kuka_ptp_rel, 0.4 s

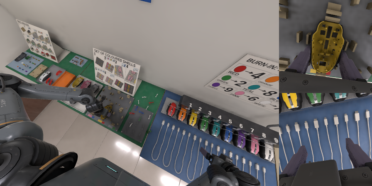R joints -16 -8 28 138 38 -106 -65, 296 -403 147, 34 0 -94, 0 -100 0, 94. L joints 73 76 -120 127 -52 -30 -49, 242 345 38, 1 0 -100, -1 -100 0, 65. Torso joints 505. Base. Head 25 66. Camera 214 25 795, 37 17 -91, 42 -91 0

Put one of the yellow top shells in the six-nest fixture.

L: PTP_REL {A1 0.26, A2 0.27, A3 0.16, A4 0.36, A5 -0.48, A6 0.09, A7 0.22}
L: GRIP(76.4)
